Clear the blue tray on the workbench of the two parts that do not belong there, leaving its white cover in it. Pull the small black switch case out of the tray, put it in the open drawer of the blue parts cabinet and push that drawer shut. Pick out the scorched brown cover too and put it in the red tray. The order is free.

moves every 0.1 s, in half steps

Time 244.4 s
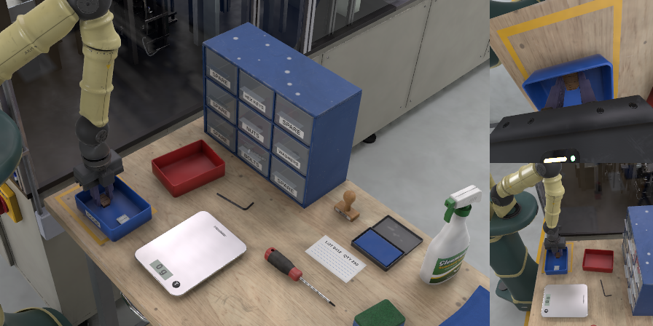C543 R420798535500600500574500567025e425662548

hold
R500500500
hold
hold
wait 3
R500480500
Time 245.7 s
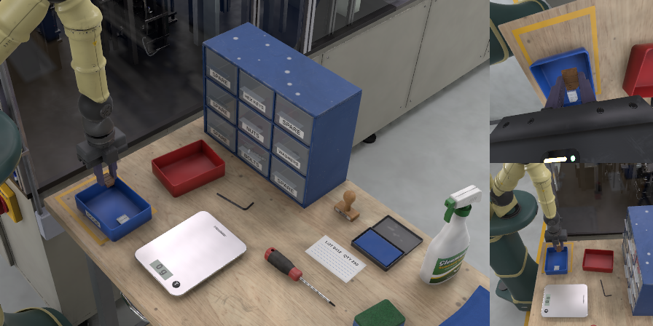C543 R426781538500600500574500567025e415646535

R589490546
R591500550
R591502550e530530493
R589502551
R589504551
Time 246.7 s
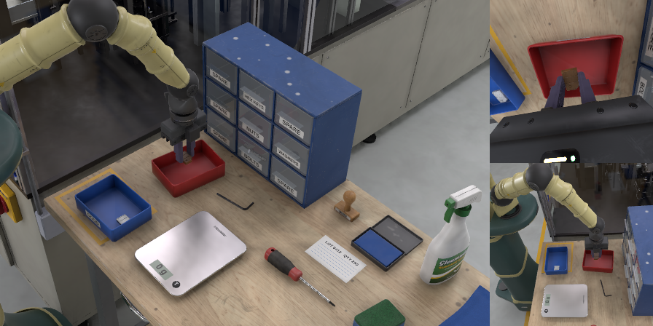C543 R471784562499600500574501567025e430664532

R519506511
hold
hold
hold
R499522498
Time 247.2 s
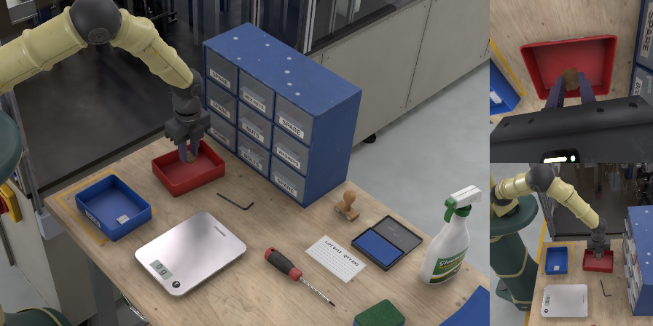C543 R473784563500600500574500567025e431666533

R497544499
R497550499
R498544501
R500532500
R500522500
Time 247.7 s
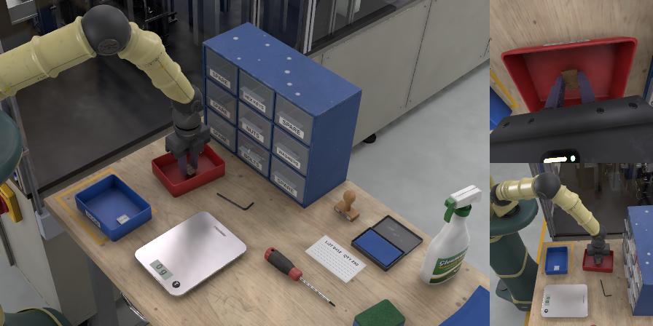C543 R472796563500600500574500567025e435674535

R500512500
R499508498
hold
hold
R500500500500500500514
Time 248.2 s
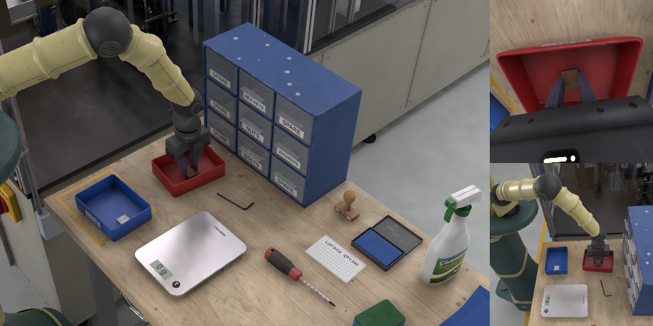C543 R472798563500600500574500567025e436675535

R500500500500500500513
hold
hold
R500496500
R500480500
R500458500500500500505
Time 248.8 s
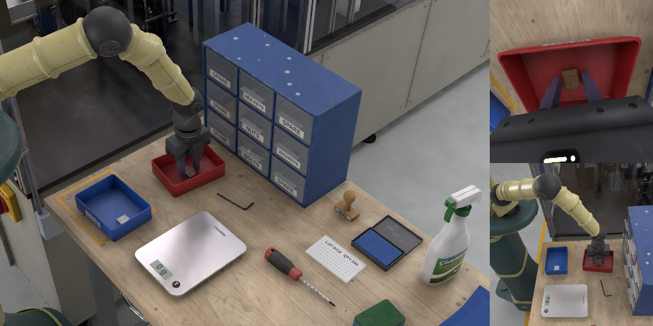C543 R472796563500600500574500567038e435674535

R500434500
R498416496500500500518
R487408489
R476410479500500500514
R466420468
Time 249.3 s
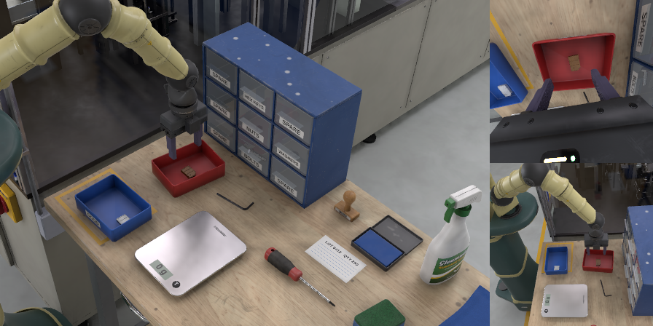C543 R470775561500600500574500567073e427658529

R458434463501500502506
R465452466
R476468476
R490486489
R497496499
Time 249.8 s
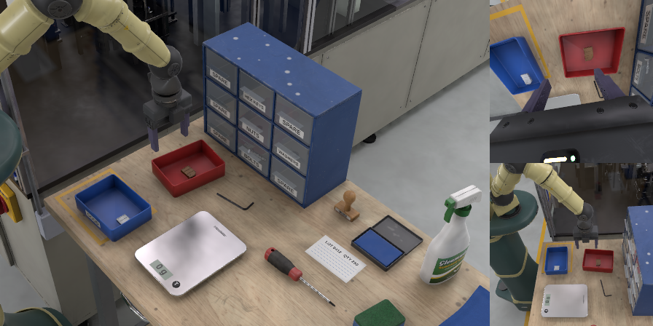C543 R462763553500600500574500567079e418647523

hold
hold
hold
hold
hold
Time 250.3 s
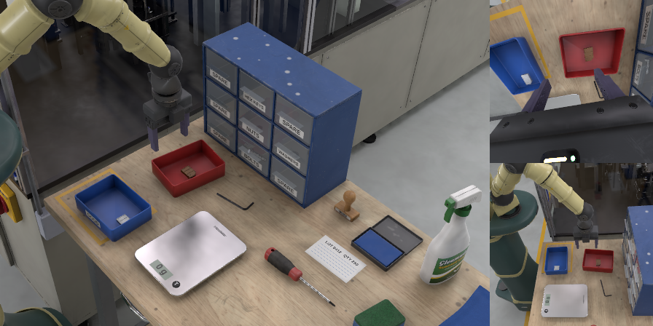C543 R462763554500600500574500567079e418647523

hold
hold
hold
hold
hold
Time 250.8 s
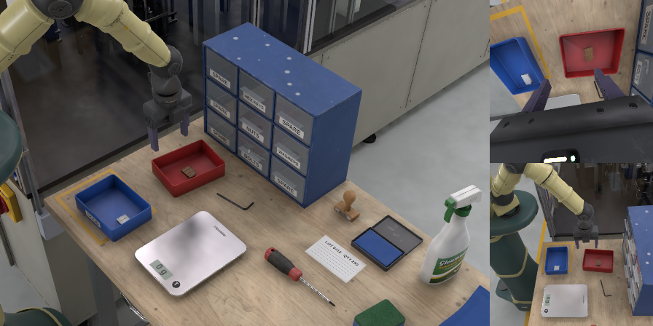C543 R462763554500600500574500567079e418647523

done
